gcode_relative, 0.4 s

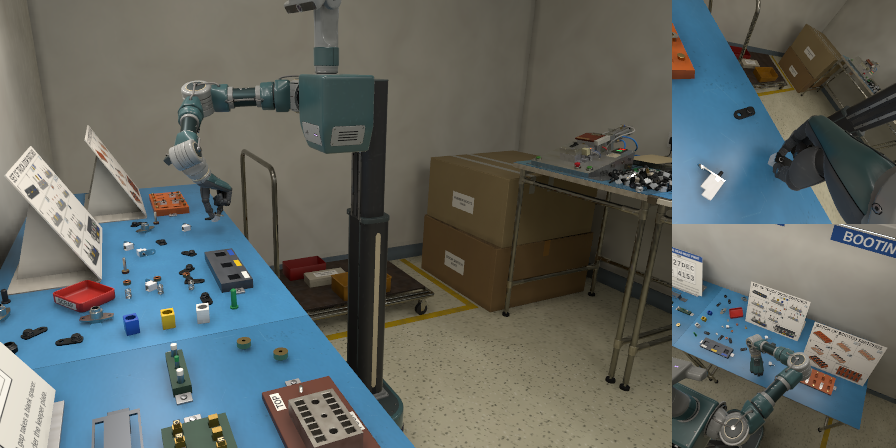R 388 -78 950, 0 0 -100, -86 -51 0, 3, tips 15 34 124, 16 59 125, 6 44 70, -10 40 61, -20 39 55. Base. Camera 652 1424 1389, -39 -87 -30, -91 40 1

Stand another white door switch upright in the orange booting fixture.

G91 G1 X22.0 Y-83.5 Z23.8 A0.1 B-0.3 C14.7 S0.0
M100 (middle) 0.1 0.3 -4.1
M100 (ring) 0.1 0.4 -3.0
M100 (little) -1.0 0.9 -2.5
